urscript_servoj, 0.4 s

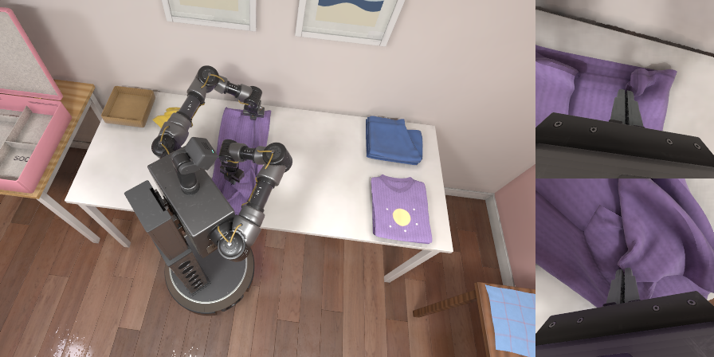R joints 105 -23 -103 110 -68 7 21, 287 109 841, 0 -1 -100, 38 -93 1, 3. L joints 104 35 -125 89 -68 -12 10, 621 398 829, 28 30 -91, 73 -68 0, 2. Torso joints 643. Base. Camera -94 -614 2344, 31 37 -88, 81 -59 4
servoj([1.8376, -0.4081, -1.7908, 1.9143, -1.1868, 0.1256, 0.3627]) # right
rq_move(248) # right
servoj([1.8178, 0.6110, -2.1819, 1.5537, -1.1801, -0.2011, 0.1747]) # left
rq_move(249) # left
set_torso([0.643])
set_base([0.000, 0.000, 0.0000])

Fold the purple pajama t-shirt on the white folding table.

servoj([1.8029, -0.4126, -1.7730, 1.9007, -1.2284, 0.1105, 0.3626]) # right
rq_move(244) # right
servoj([1.8144, 0.6163, -2.1825, 1.5555, -1.1727, -0.2063, 0.1722]) # left
rq_move(245) # left
set_torso([0.644])
set_base([0.000, 0.000, -0.0001])
